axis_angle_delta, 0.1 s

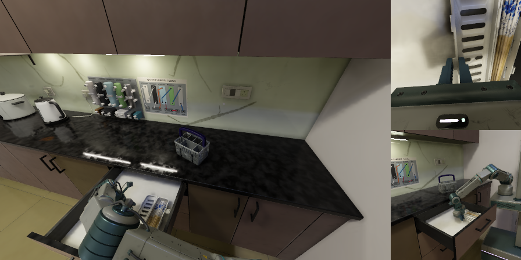R 320 500 718, -8 -36 -93, -16 -91 37, 11. Base. Camera 13 157 1469, 84 6 -54, 7 -100 0

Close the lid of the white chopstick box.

position: 0.2 1.1 2.0; rotation: 0.97 0.22 0.05 0.2; gripper: 0.9
base: 0.0 0.0 0.0
